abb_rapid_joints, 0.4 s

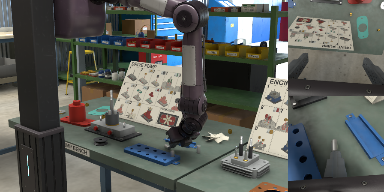R joints 38 70 -124 78 23 35 -139, 254 -345 29, 26 69 -67, 93 -36 0, 0. L joints 140 15 -124 87 -76 49 154, 504 89 550, 0 0 -100, 0 100 0, 110. Torso joints 921. Base. Camera -908 -1270 574, 71 66 -23, 68 -74 -1
T_ROB_R: MoveAbsJ [37.9,70.1,-123.8,78.1,23.4,35.4,-139.3], vmax, fine, tool0;
T_ROB_R: g_MoveTo 0.0;
T_ROB_L: MoveAbsJ [140.3,14.6,-124.4,87.1,-75.6,48.9,153.6], vmax, fine, tool0;
T_ROB_L: g_MoveTo 110.0;
Set_torso [920.7];
Set_base [0.0,0.0,0.0];

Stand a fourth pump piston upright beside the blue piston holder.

T_ROB_R: MoveAbsJ [48.4,76.9,-123.4,94.0,0.7,14.5,-147.6], vmax, fine, tool0;
T_ROB_R: g_MoveTo 31.0;
T_ROB_L: MoveAbsJ [140.4,14.6,-124.4,87.1,-75.6,49.0,153.6], vmax, fine, tool0;
Set_base [0.1,0.1,0.0];
